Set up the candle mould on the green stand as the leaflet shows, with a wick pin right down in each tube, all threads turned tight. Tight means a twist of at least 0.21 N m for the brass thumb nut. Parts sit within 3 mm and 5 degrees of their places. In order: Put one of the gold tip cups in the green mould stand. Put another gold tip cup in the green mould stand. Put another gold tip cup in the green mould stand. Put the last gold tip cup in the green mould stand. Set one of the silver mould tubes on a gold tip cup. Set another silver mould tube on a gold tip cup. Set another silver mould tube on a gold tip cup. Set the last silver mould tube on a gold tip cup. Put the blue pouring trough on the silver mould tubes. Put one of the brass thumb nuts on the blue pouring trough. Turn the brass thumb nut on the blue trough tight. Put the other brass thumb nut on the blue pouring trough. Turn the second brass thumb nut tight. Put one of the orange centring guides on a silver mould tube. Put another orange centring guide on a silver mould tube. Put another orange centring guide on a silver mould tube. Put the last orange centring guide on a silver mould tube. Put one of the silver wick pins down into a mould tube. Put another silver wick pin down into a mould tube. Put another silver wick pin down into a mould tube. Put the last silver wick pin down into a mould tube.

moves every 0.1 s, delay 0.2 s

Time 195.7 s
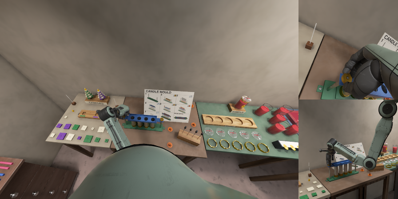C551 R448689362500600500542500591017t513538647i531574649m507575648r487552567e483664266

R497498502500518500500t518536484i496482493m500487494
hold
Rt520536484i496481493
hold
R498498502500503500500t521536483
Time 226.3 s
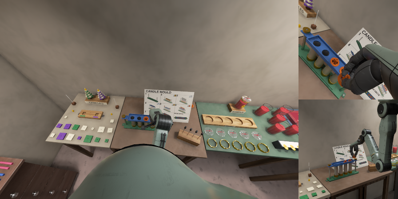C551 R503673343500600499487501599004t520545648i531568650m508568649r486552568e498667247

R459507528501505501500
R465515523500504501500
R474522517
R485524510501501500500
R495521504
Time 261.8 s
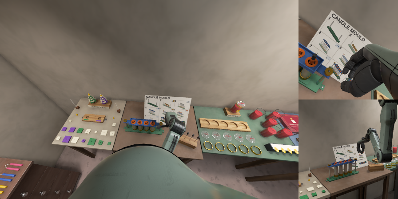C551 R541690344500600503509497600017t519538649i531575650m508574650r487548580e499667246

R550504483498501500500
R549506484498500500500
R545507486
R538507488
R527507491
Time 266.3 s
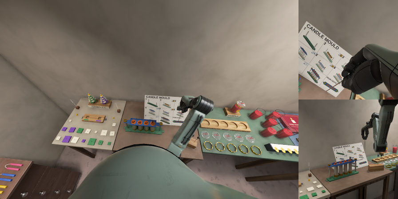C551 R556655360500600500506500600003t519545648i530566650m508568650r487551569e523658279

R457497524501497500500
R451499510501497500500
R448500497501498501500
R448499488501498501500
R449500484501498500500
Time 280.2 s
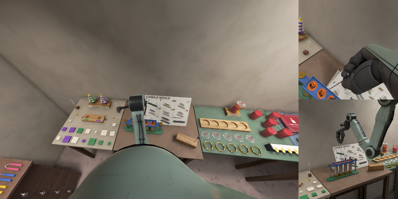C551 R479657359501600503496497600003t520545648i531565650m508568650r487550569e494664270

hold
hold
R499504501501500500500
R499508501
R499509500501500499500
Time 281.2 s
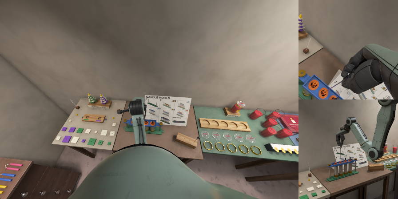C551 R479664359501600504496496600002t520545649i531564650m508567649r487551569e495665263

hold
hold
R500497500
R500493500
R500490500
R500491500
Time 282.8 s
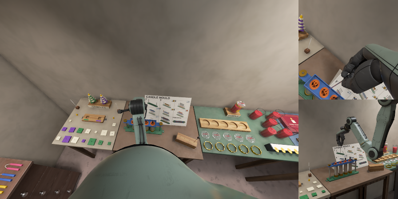C551 R479664359499600503496497600002t519545649i531564650m508567649r487551569e495665264

R500504500
R500501500
hold
hold
hold
hold
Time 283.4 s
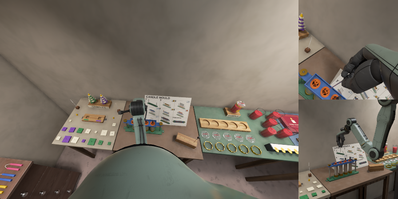C551 R479666358499600503496497600002t519545649i531564650m508567649r487551569e495665262

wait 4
R500505500
R500512500t499505498i499497499m500498499
R500517500
R500521500
R500529500
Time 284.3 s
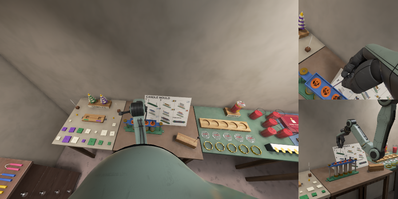C551 R479670358499600503496497600002t519545649i531564650m508567649r487551569e496666259

R500537500
R500541499
R500541499
R500536499
R500529500
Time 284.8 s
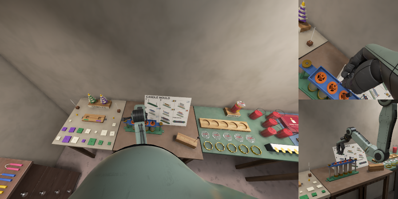C551 R479690358499600502496498600002t519545648i531564650m508568649r487551569e497667249

R501521500
R501514500
R500511500
R500510500
R500506500
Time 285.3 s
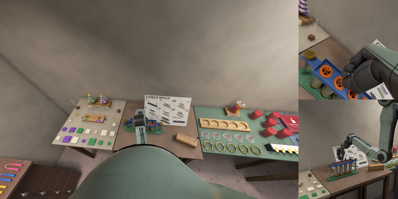C551 R479701359499600503496497600002t519545648i531564650m508568649r487551569e498667245

hold
hold
R500499499t500504499
Rt500501500i500499500m500499500
Rt500499500i500501500m500501500
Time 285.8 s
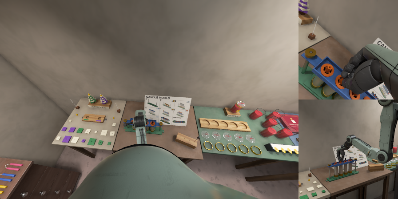C551 R479702358499600503496497600002t519545648i531564650m508567649r487551569e498667244

hold
Rt500499500i500501500m500501500
Rt500499500i500501500m500501500
Rt500497500i500504500m500503500
Rt500494500i500509500m500507500r500499503
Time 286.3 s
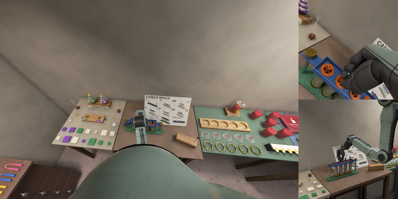C551 R479702358499600503496497600005t518543649i531565650m507569650r487551569e498667244

Rt501495500i500509500r500499506
Rt501498500i500506500m501503500r500499506
Rt501500500i500502500m501499500r500499506
R500494500r500499505
R500486500m500499500r500499504
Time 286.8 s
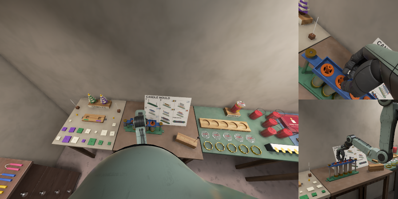C551 R479702358499600503496497600018t519538649i531574650m508575650r487550575e498667244

R503480499
R509477498
R522480494
R537486489
R547492486
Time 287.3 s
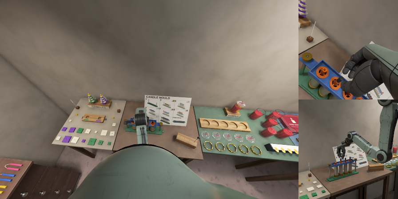C551 R484692357499600503496497600017t519538649i531574650m508574650r487549579e498667245

R550496485
R551498485499500499500
R551500485
R551500485
R551500485499501499500
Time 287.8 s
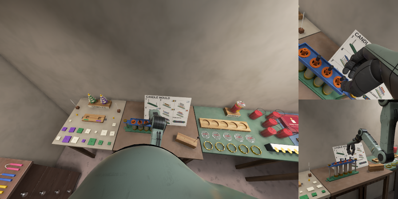C551 R508690350499600503496497600017t519538649i531574650m508574650r487549579e497667241

R551500485
R551501485498500499500
R551501486
R552500486
R552501485
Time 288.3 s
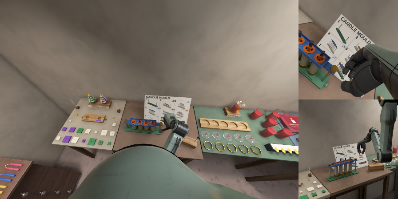C551 R537690341499600502496498600017t519538649i531574650m508574650r487549579e497667245

R551502485
R551502485
R551503485
R551504486498500499500
R550505486
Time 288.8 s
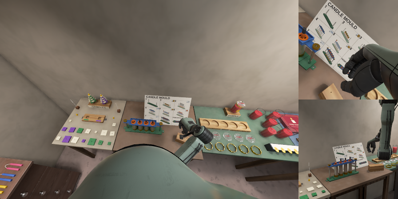C551 R568691332499600502496498600017t519538649i531574650m508574650r487549579e510666254

R547506486
R541505488
R532505491
R521505494
R511503497
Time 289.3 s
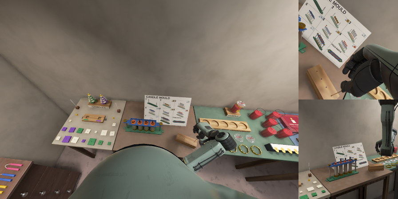C551 R590693326499600500496499600017t519538649i531574650m508574650r487549579e523663258

R503501499
hold
hold
R500501500
R500506499
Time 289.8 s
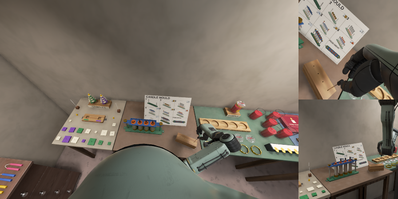C551 R595695324500600500496500600017t519538649i531574650m508574650r487549579e527662258

R500512498
R500515498
R500514498t500502500i500499500m500499500
R500512499t500505500i500495500m500496500
R500510500t500505500
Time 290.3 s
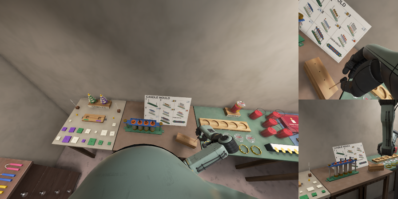C551 R595700324500600500496500600017t519538649i531574650m508574650r487549579e525662258

R500506500t500505500i500495500m500495500
R500502500t500505500i500495500m500495500
Rt500505500i500495500m500495500
Rt500500499i500497500m500501500
Rt500504498i499499499m500499499r500500499
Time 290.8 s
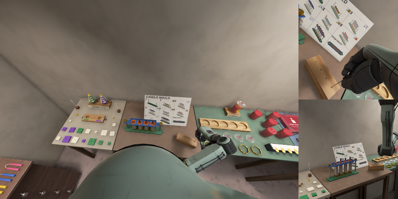C551 R595704323500600500496500600005t520544649i531568650m508568650r487549579e525662257

Rt501507497i499498498m500497498r500500496
Rt501506498i499499499m500497499
Rt500504499m500498499r500500496
Rr500500497
Rr500501497
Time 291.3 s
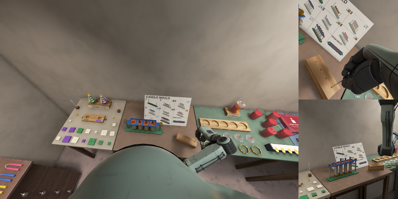C551 R595704323500600500496500600004t520545648i531568650m508568650r487549576e525662257

hold
hold
R500491500r500501499
R500482500t500505499
R500473500r500500499
R500468500
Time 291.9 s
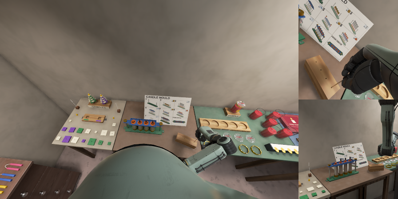C551 R595701323500600500496500600004t520545648i531568650m508568649r487550572e525662258

R499465501i499497499m499497499r500500499
R496464503t501505498
R489461510r500501498
R481460518
R474463523t500505499
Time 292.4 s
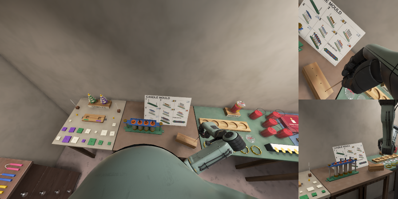C551 R594685324501600500496500600003t519545648i531568650m508568650r487550571e528661260

R471465526500499501500
R469468527
R468470528500499501500
R467471529
R466473530501499501500
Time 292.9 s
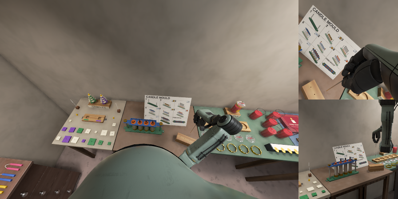C551 R578663338500600500495500600003t519545649i530568650m508567650r487551569e530658269

R465476531501498500500
R464479532
R463484533500499501500
R461489533501498501500
R459494531
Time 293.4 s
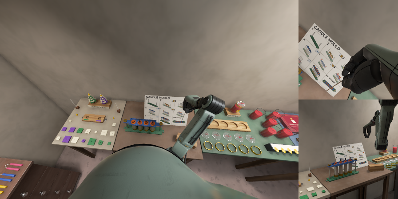C551 R561650353501600500493500600003t519545649i530568650m508567650r487551569e529656279

R456498526501498500500
R452500518501498500500
R449500510501498501500
R448499502501498501500
R448500497
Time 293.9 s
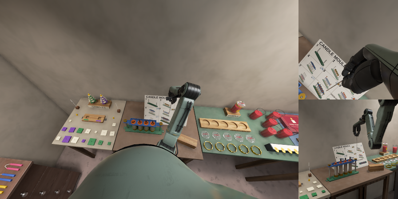C551 R534647369500600501490499599003t519545649i530568650m508567650r487551569e517655288

R447500494501498500500
R447500493
R448501492500498501500
R449501491
R449502490500499501500
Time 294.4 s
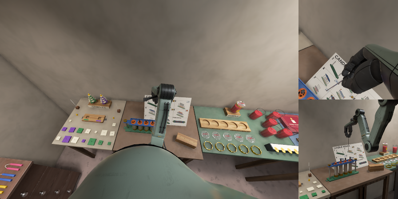C551 R508647367501600502487498599003t519546649i530568650m508567650r487551569e506658285

R449503490501498501500
R449506490
R451510491500499500500
R459516493500499500500
R469520495500499501500t499505498
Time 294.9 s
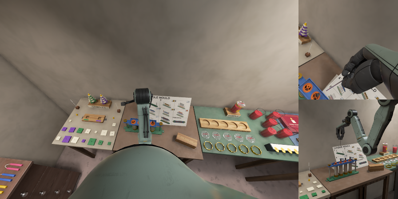C551 R480649362500600503485497599003t519546649i530568650m508567650r487551569e494661279

R483520497
R495516499
R500509499
hold
R500500500
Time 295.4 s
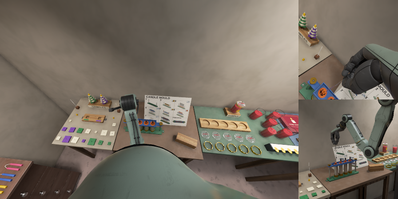C551 R466659359500600503484497599003t519546648i530568650m508568650r487551569e491663270

hold
R500501500
R500505500501500500500
R500509500502500501500
R499510500502500501500
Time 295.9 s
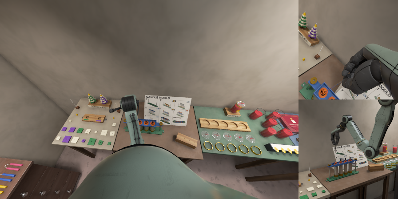C551 R466660359499600503484497599003t519546648i530568650m508568650r487551569e491664269

R500508500
R500507500
R500506500
R500504500
hold
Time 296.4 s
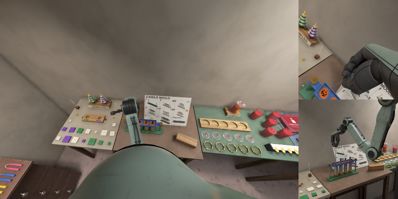C551 R465664360499600505484495599003t519545648i530568650m508568650r487551569e493665265

hold
hold
hold
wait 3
R500505499500500499500
R500511499
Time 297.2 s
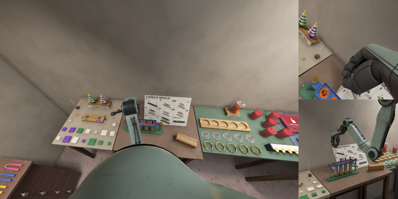C551 R465665360499600505484495599003t519545648i530568650m508568650r487551569e493665264

R500517500
R500522500
R500530500
R500537499
R500540499501500500500
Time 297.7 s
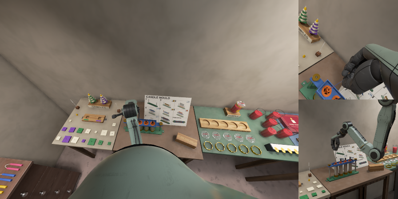C551 R465674359500600505484495599003t519545648i530568650m508568650r487551569e494666260

R500540500
R500536500
R500529500
R500520500
R500514500
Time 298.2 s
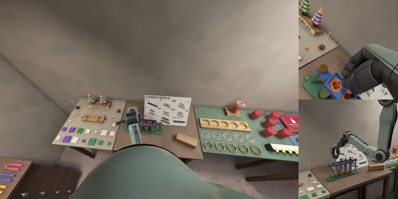C551 R465695359500600505484495599003t519545648i530568650m508568650r487551569e497667250

R500511500
R500509499
R500505500
hold
hold
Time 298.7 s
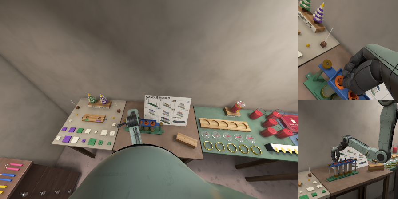C551 R465702359500600505484495599003t519545648i530568650m508568650r487551569e497667247

hold
Rt500502499i500498499m500499499
R500499500t500501500i500499500m500499500
Rt500499500i500501500m500501500
Rm500501500
Rt500499500i500502500m500502500
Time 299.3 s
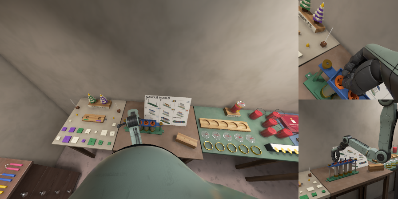C551 R465702359500600505484495599004t519545648i531568650m508568650r487551569e497667247

Rt500499500i500502500
Rt500496500i500505500m500505500
hold
Rt500496500r500499504
R500496500t501498500r500499506
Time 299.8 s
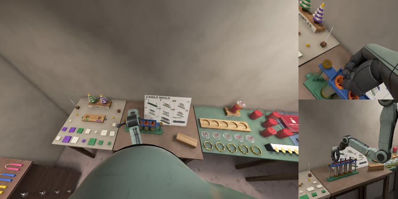C551 R465702359500600505484495599013t519541648i531573650m508573650r487551569e497667247

R500489500t501498500r500499507
R502481500t501497500i500502500m500502500r500499506
R506475499500499500500t500493500i500506500m501506500r500499504
R511470499499498500500t500491500i500509500m501509500
R519464500498498500500t500489500i500511500m500511500r500499501
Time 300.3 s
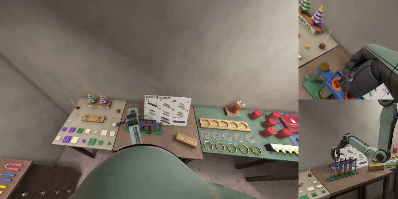C551 R466694359500600506483494598021t519536648i531576650m508576650r487549578e497667248

R524459500498498500500t500489500i500511500m500511500
R525455500497497500500t500489500i500511500m500511500
R525455500497497499500t500490500i500509500m500509500
R525462500497497499500i500506500m500506500
R523470499497497499500
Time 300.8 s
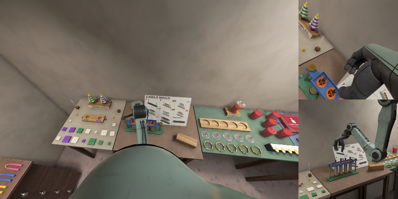C551 R478671359499600503478497598054t519520648i531593650m508593650r487548579e496666260

R517479500
R511487500499499500500
R505495500499499500500
hold
hold
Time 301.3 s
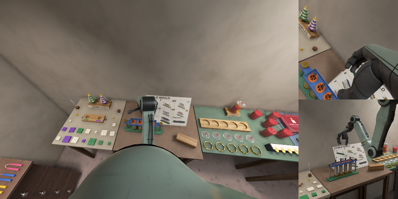C551 R486661358499600500475500597060t519517648i531595650m508596650r487548579e498664269

hold
hold
hold
hold
hold
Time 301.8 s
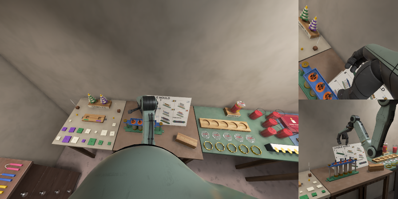C551 R486661359500600500475500597060t519517648i531595650m508596650r487548579e498664269

hold
hold
hold
hold
hold
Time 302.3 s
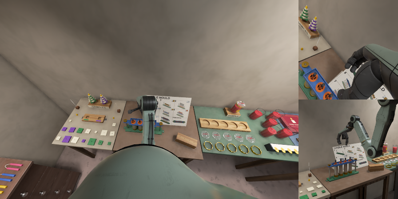C551 R486661359500600500475500597060t519517648i531595650m508596650r487548579e498664269

done
